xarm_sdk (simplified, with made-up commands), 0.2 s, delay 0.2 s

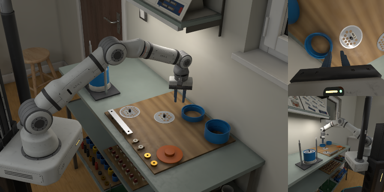R 566 477 99, -1 1 -100, -98 -17 0, 28. Base. Camera 764 -1030 1099, -20 81 -54, 97 25 0
arm.set_servo_cartesian([565.7, 476.9, 98.6, 179.7, 0.5, -80.1])
arm.set_gripper_position(215)
base.move(0.0, 0.0, 0.0)

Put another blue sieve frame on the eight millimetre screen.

arm.set_servo_cartesian([587.8, 467.4, 84.4, 180.0, 0.5, -80.1])
